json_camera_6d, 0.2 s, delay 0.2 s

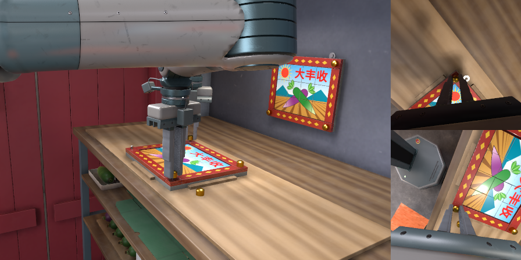R -53 99 818, -4 97 24, 69 -14 71, 18. L -17 18 1146, -4 97 24, 100 4 2, 19. Base. Camera 350, 4 -97 -24
{"right": {"position": [-0.053, 0.099, 0.818], "rotation": [-0.718, -0.197, 0.667, 0.694, -0.144, 0.705], "gripper": 0.018}, "left": {"position": [-0.017, 0.018, 1.146], "rotation": [-0.012, -0.243, 0.970, 0.999, 0.038, 0.022], "gripper": 0.019}, "base": [0.000, 0.000, 0.000]}

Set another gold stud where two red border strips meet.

{"right": {"position": [-0.053, 0.102, 0.818], "rotation": [-0.719, -0.197, 0.667, 0.694, -0.144, 0.705], "gripper": 0.033}, "left": {"position": [-0.017, 0.021, 1.147], "rotation": [-0.012, -0.243, 0.970, 0.999, 0.038, 0.022], "gripper": 0.034}, "base": [0.000, 0.000, 0.000]}
